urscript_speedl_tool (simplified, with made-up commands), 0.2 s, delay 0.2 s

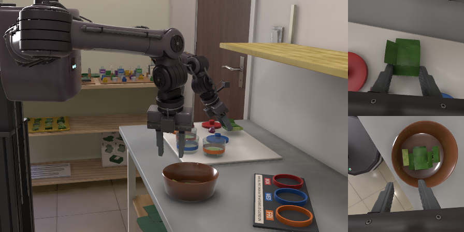R 0 355 994, 3 98 18, 99 0 -17, 42. L 221 444 1567, 52 83 20, 35 0 -94, 45. Base. Camera 490, 1 25 97, 100 -2 0

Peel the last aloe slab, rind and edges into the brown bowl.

right: speedl(in_tool([0.000, 0.000, 0.000, 0.00, 0.00, 0.00]), a=5)
right: rq_move(157)
left: speedl(in_tool([-0.002, -0.002, -0.001, 0.03, 0.01, -0.02]), a=5)
left: rq_move(160)
set_base([0.000, 0.000, 0.00])
